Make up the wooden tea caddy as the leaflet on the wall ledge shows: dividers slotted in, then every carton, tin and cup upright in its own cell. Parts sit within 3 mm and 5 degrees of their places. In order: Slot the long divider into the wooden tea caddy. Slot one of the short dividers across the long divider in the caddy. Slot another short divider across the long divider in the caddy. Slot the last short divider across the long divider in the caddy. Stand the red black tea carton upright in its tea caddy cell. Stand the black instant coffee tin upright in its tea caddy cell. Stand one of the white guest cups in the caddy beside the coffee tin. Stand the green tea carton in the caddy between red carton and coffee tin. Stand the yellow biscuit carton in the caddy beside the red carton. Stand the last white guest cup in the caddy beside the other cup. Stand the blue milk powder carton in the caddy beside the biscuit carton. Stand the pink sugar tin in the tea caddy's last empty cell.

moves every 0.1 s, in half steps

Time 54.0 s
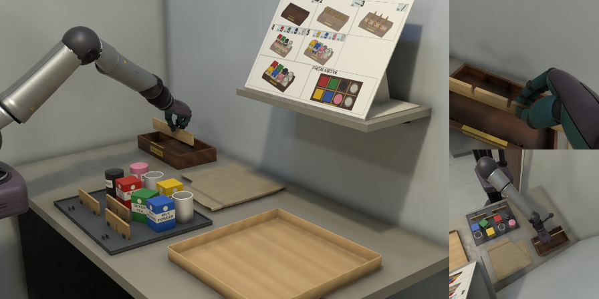C519 R455654766486593535584493554001t515539624i524555625m506555625r490543556l478542551e407569660

R515518543
hold
R502502504501500503500
hold
hold
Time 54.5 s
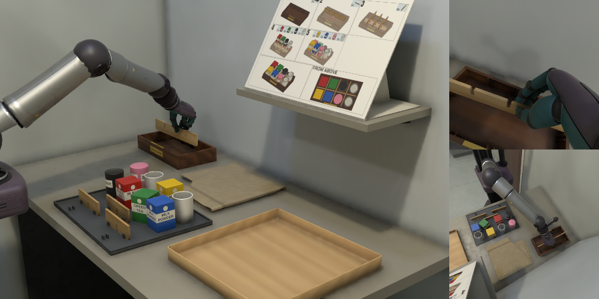C519 R457657772482593533584497555001t515539624i524555625m506555625r490543556l478542551e410576663

hold
Rl501499502
hold
hold
Rl501499501
hold
Rl501499501
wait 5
R499496497
hold
hold
R497498498501502498500
R492504497502504497500
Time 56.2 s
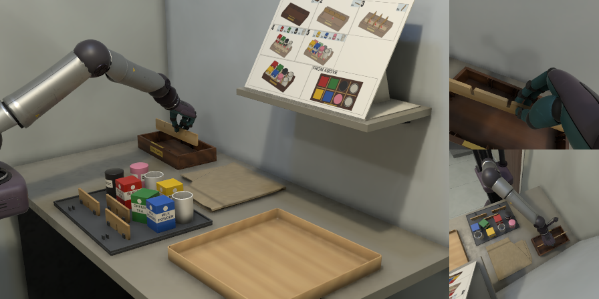C519 R457657772482593533584497555001t515539624i524555625m506555625r490543556l479540553e410576663

R491506496503508495500
R491510496
R495512497
R498512496
R499514497
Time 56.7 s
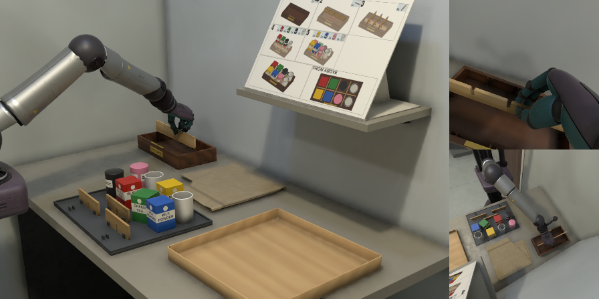C519 R456659772485592535585494552001t515539624i524555625m506555625r490543556l479540553e407573666

R500514496
R499514497
R499512497
R498512499
R499512497
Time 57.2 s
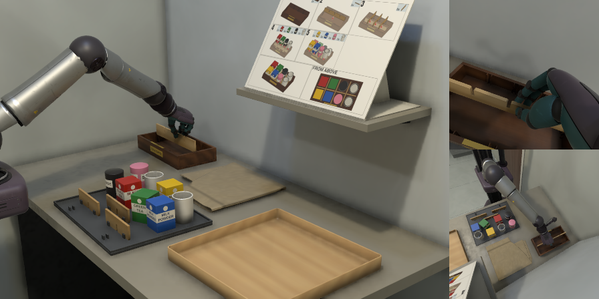C519 R456662772485592535585494552001t515539624i524555625m506555625r490543556l479540553e407574667

R499514497
R499514497
R499514497
R499514497
R499514497
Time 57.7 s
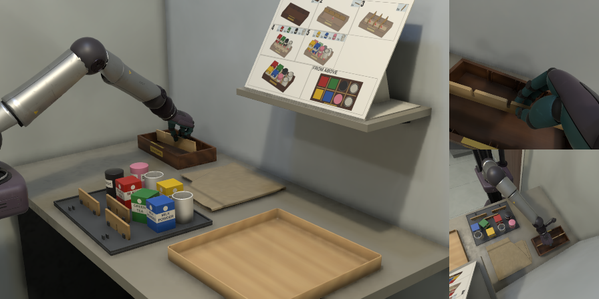C519 R456665772485592535585494552001t515539624i524555625m506555624r490543556l479540553e407575668

R499514497
R500514496
R500514496
R499512497
R499514497
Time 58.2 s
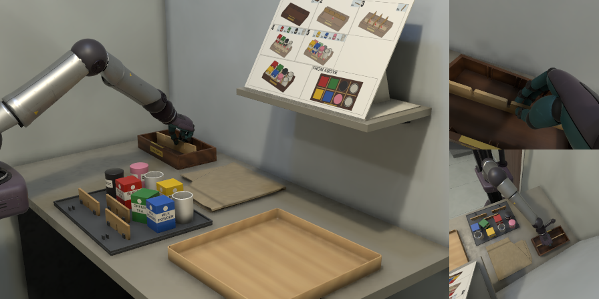C519 R456668772485592535585494552001t515539624i524555625m506555624r490543556l479540553e407577669

R499512497
hold
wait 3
Rt501508497i499496498m500496498l500499501
R499500497t500499500i500499500m500499500l500500501
Rt500498500i500502500m500502500l500501500
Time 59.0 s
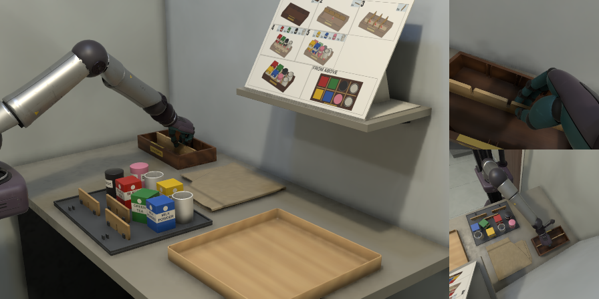C519 R456670772485592535585494552004t515537624i524556625m506556625r490543556l479539554e407577670

Rt500496500i500504500m500504500l500501500
Rt500494500i500507500m500507500r500499502l500500501
Ri500506500m500505500r500498506l501499503
Rr500499504l501498503
Ri499501500r500500504l501499503
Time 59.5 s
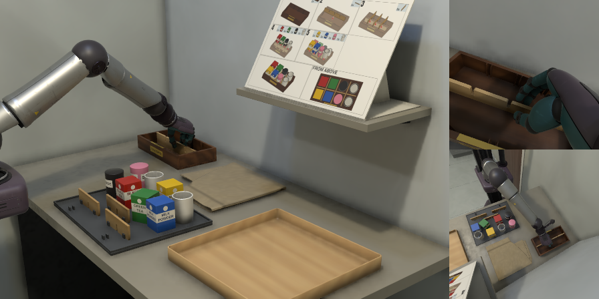C519 R456670772485592535585494552016t515531624i524563625m506562625r490542561l479538557e407577670

Rr500500502l500500502
hold
Rr500500502l500500501
Rl500500501
R498494499
R498474496499500497500r500499501l500501501
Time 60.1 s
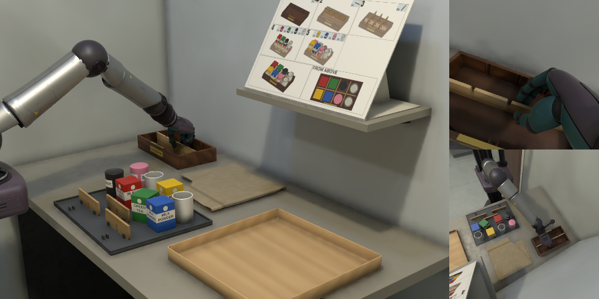C519 R456670772485592535585494552017t515531624i523563625m506563625r490542564l479538559e407577670

R497450491497500493500
R491426466493500486500r500499501
R486416436489500481500r500499501
R481424404487502480500
R480440380487502480500
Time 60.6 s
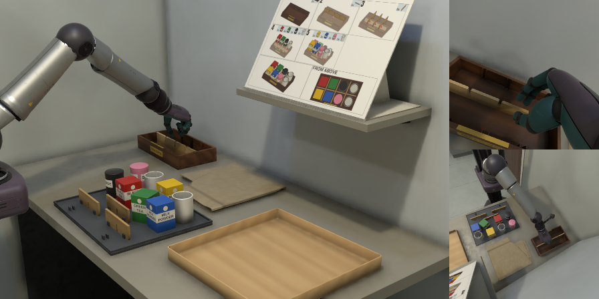C519 R454657763494595530585489552017t515531624i523563625m506563625r490540566l478539560e398564667

R478462367488502482500
R478476360488500485500
R478488357490500486500
R476494356491500487500
R474498355490502486500e395460518
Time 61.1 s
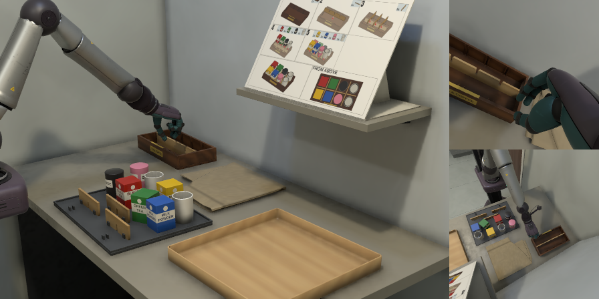C519 R451652736505597523583483553017t515531624i523563625m506563625r490540566l479539560e378548663

R476498356490502486500e403470518
R477498354491502485500e417476511
R479496356489502484500e436478497
R479498356489502484500e449480486
R479498356488502485500e462482478
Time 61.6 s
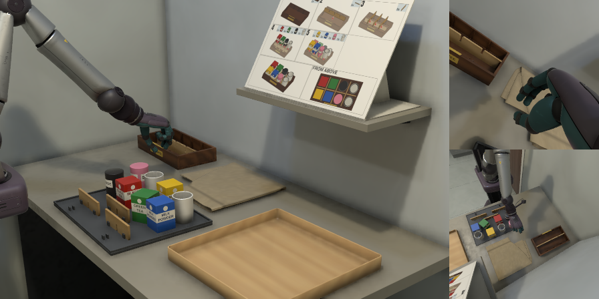C519 R446652706516597516582478553017t515531624i523563625m506563625r490540566l479539560e361542665

R478500357486502489500
R478500357484502492500
R478500357479500496500
R479500358478500498500
R478500360477502499500
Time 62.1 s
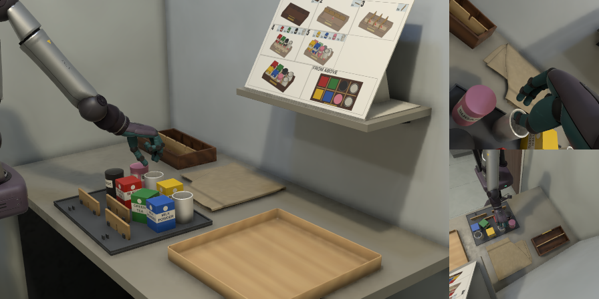C519 R442652677522597504581479555017t515531624i523563625m506563625r490540566l479539560e357538656

R478500360478502500500
R477500359478502500500
R478500360479502499500
R478502360481500500500
R478504360483500501500e502496478
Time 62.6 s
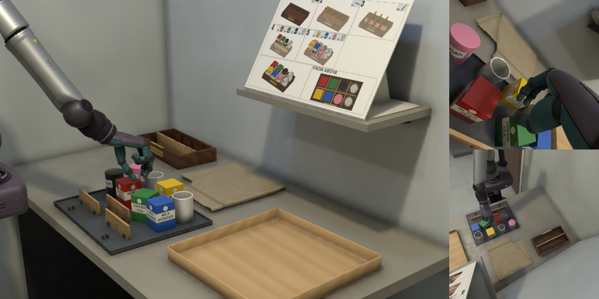C519 R438652648523597490581487557017t515531624i523563625m506563625r490540566l479539560e354535645

R478508360483502501500e514500490
R477512362481502500500e529504502
R478522367477502499500e548510514
R481530381475502498500e563518524
R487536413475502498500e566522531
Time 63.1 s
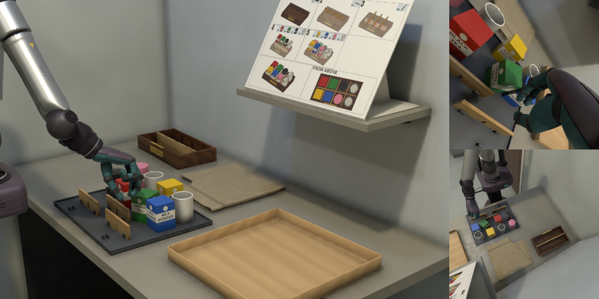C519 R434655620523594476582494558017t515531624i523563625m506563625r490540566l479539560e361536645

R491534447479502499500e558522532
R496524473486500500500
hold
hold
hold
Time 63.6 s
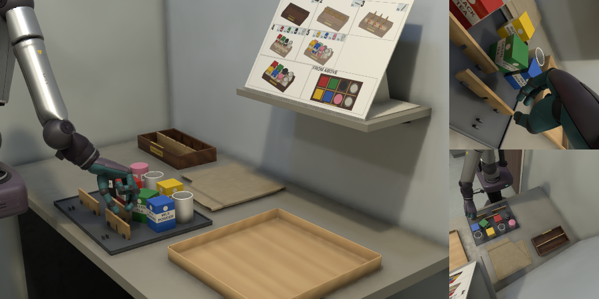C519 R433660613523592467582500558017t515531624i523563625m506563625r490540566l479539560e369539649

hold
hold
hold
R499500502
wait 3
R500522500
R500540500
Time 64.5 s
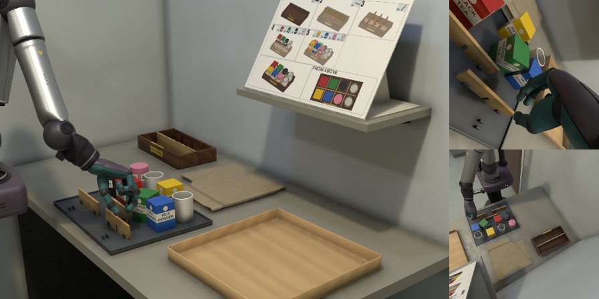C519 R433661613523592467582500558017t515531624i523563625m506563625r490540566l479539560e369540650

R500554500500502500500
R498552499
R498536499
hold
R498506499
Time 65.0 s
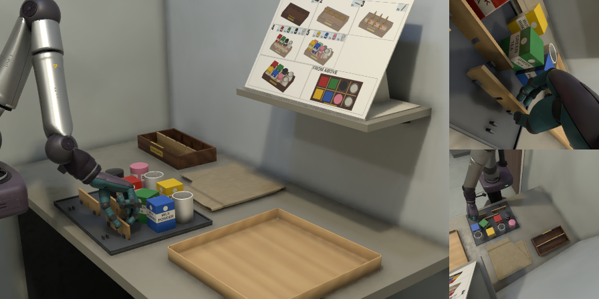C519 R433669613523592467582500557017t515531624i523563625m506563625r490540566l479539560e383547655

hold
hold
R498500499t500505500i500495500m500496500
R498502499
Rt500505500i500495500m500496501
R498504499t500505500i500495500m500496500
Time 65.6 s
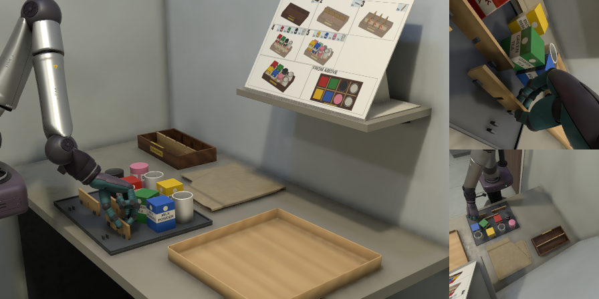C519 R433670613523592467582500557008t515536624i523558625m506559625r490540566l479539560e383547656

Rt500504500i500495500m500495500
Rt500505500i500494500m500495500
Rt500502499i500498499m500499500
Rt501509497i499496498m500498498r500500499l500500499
Rt502516494i498494497m499495497r500500497l501500497
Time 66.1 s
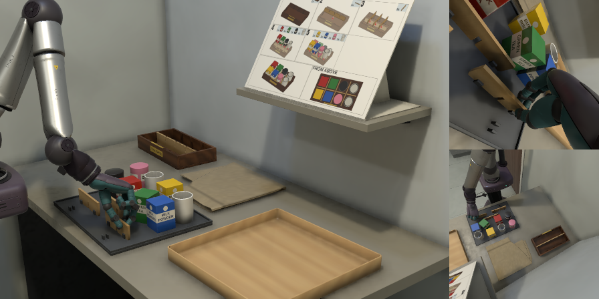C519 R433670613523592467582500557003t515537625i524555626m506556625r490540566l478539559e384548656

Rt502519493i498491496m499493496
Rt502517493r500500497l501501497
Ri498490496m500492496r500500497
Rl501499498
Rl501498499
Rl501498499
hold
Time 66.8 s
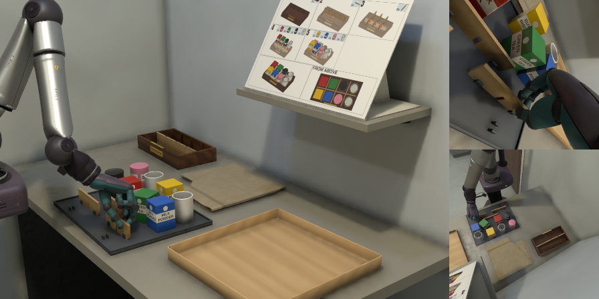C519 R433670613523592467582500557001t515539624i524555625m507555625r491540560l480538555e384548656

hold
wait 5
R500476500500496500500
R499452502500490500500
R502424508501476498500
R503410518501464498500
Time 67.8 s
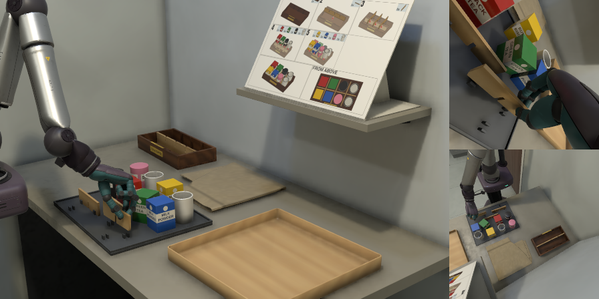C519 R433662614526592469578499563001t515539624i524554625m507555625r491540560l480538554e376542652

R506408535500456500500
R510414551500454500500
R515426574499452502500
R520440591500452500500
R524456611500452500500
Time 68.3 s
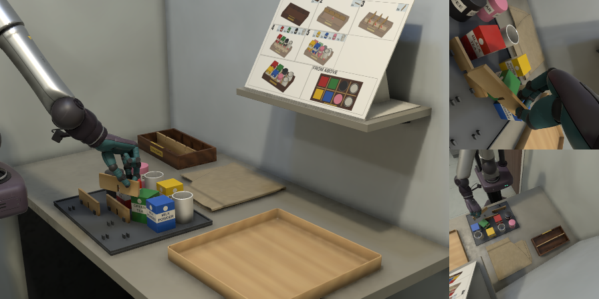C519 R436647628535591479553500585001t515539624i524554625m507555625r491540560l480538554e354534641

R527472624500454500500
R529484633500456500500
R531494637500456500500e528512549
R531502637500458500500
R531506637500458500500
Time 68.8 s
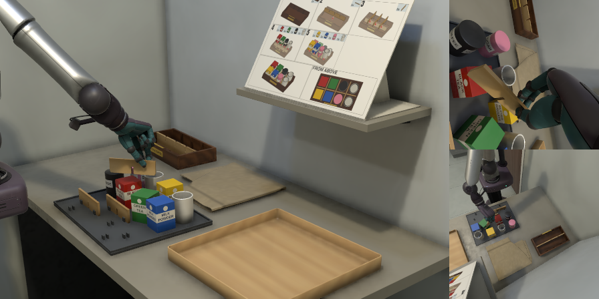C519 R443644656539591490524500597001t515539624i524554625m507555625r491540560l480538554e356536646

R531506637501458498500
R531506637503456499500
R531506637503456499500
R532506635502458501500
R532506635500462500500
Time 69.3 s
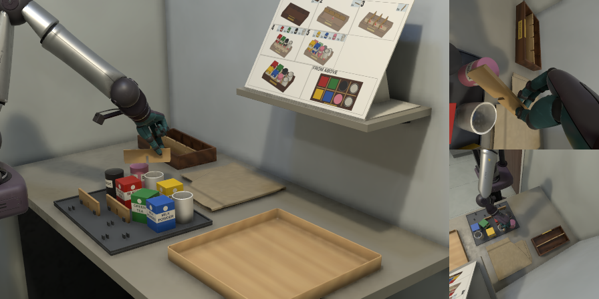C519 R450646684540592502494500600001t515539624i524554625m507555625r491540560l480538554e365541659

R532506635500468500500
R531506637501472498500
R531506637503476499500
R531506637503476499500
R532506635503478499500
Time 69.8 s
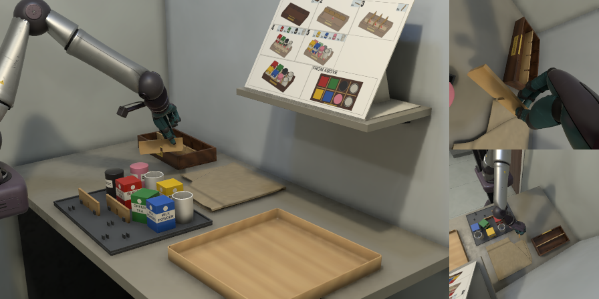C519 R457647713539592510475500597001t515539624i524554625m507555625r491540560l480538554e373550671

R531506637501478498500
R531506637501480498500
R533506638500482500500
R532508635502482501500
R532512635503482499500
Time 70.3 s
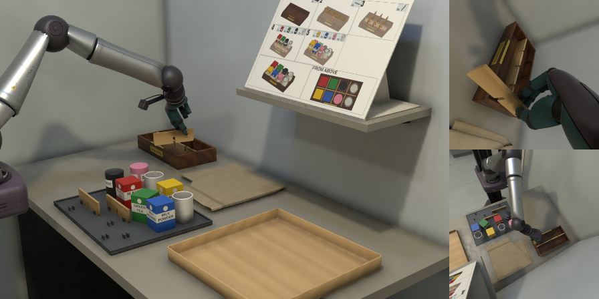C519 R464649742537592515462500592001t515539624i524554625m507555625r491540560l480538554e381563684

R532518632501482498500
R530526627501478498500
R528532615501476498500
R521536582503476499500
R514534549503480499500
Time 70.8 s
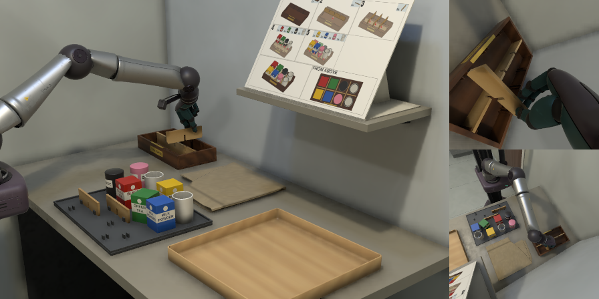C519 R469655765534592521448500585001t515539624i524554625m507555625r491540560l480538554e392583692

R506522520503486499500
hold
hold
R499500497
hold
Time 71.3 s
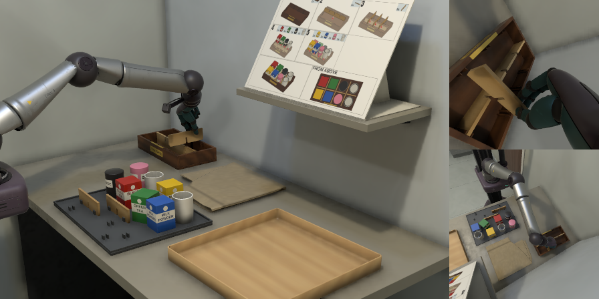C519 R470658767534591523444500583001t515539624i524554625m507555625r491540560l480538554e396589692

hold
hold
hold
R499496494
hold
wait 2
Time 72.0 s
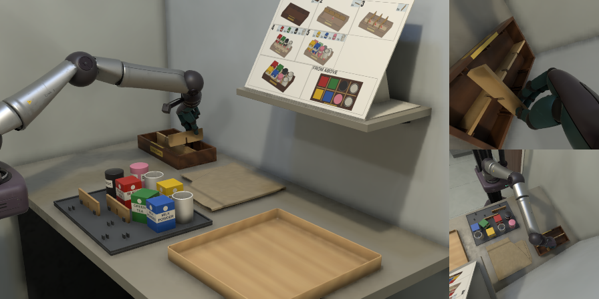C519 R470658767534591523444500583001t515539624i524554625m507555625r491540560l480538554e396589692

hold
R499500497503502502500
R500504496507504507500
R500508496511504509500
R500512496
R499514497
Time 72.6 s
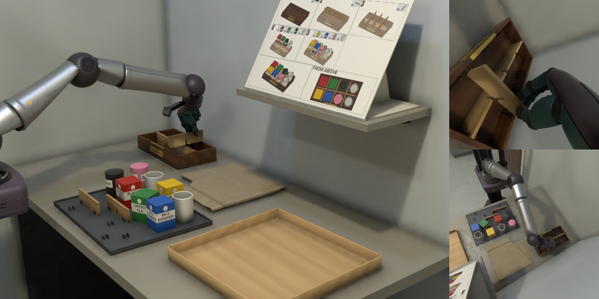C519 R470659767531591526446494584001t515539624i524554625m507555625r491540560l480538554e397589691

R499514497
R498514499
R499514497
R499514497
R499512497
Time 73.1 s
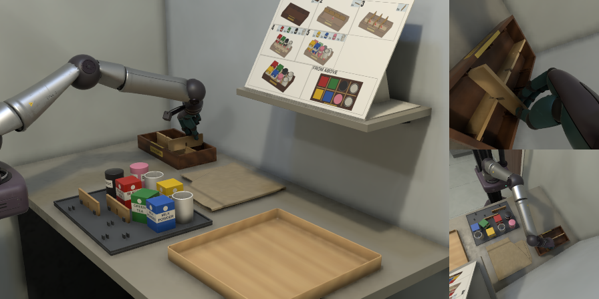C519 R470662767530591527446493584001t515539624i524554625m507555625r491540560l480538554e398591691

R499512497
R499514497
R499514497
R499514497
R499514497
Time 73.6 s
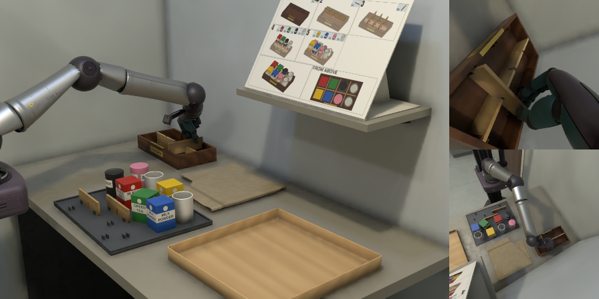C519 R470665767530591527446493584001t515539624i524554625m507555625r491540560l480538554e398592692

R499514497
R499514497
R499514497
R499514497
R499512497
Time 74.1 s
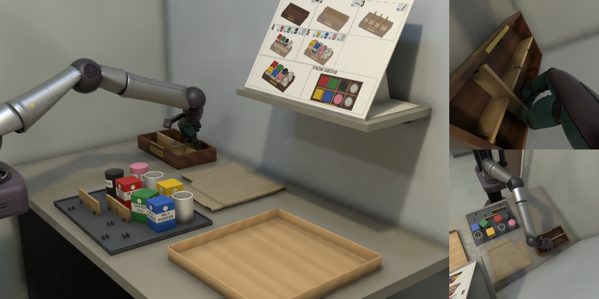C519 R470669767530591527446493584001t515539624i524554625m507555625r491540560l480538554e398593692

R499512497
R499510497
hold
hold
hold
hold
